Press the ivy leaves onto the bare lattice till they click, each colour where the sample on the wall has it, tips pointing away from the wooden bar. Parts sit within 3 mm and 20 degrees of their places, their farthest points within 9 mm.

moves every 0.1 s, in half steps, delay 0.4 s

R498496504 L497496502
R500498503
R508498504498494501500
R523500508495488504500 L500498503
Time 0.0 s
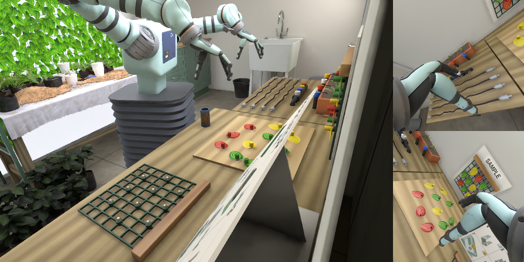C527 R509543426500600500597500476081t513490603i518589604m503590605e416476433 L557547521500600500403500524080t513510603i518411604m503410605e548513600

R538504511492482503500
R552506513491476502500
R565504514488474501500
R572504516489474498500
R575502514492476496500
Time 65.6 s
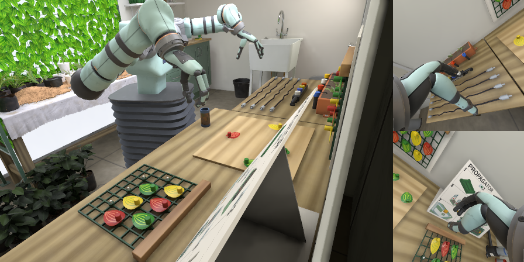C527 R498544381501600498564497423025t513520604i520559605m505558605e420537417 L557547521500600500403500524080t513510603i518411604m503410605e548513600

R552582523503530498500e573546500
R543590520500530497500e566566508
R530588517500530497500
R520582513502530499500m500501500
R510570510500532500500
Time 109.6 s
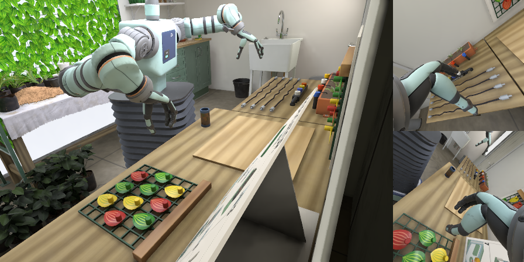C527 R472564390500600500568500573040t513513604i520565605m505565605e409537421 L557547521500600500403500524080t513510603i518411604m503410605e548513600

hold
hold
hold
hold
hold
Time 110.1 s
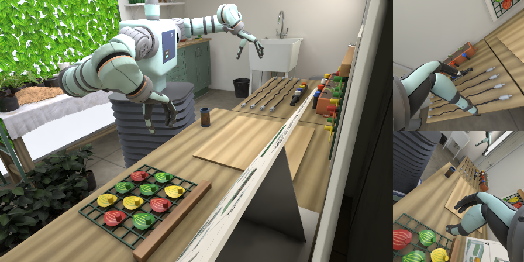C527 R472564390500600500568500573040t513513604i520565605m505565605e409537421 L557547521500600500403500524080t513510603i518411604m503410605e548513600

done
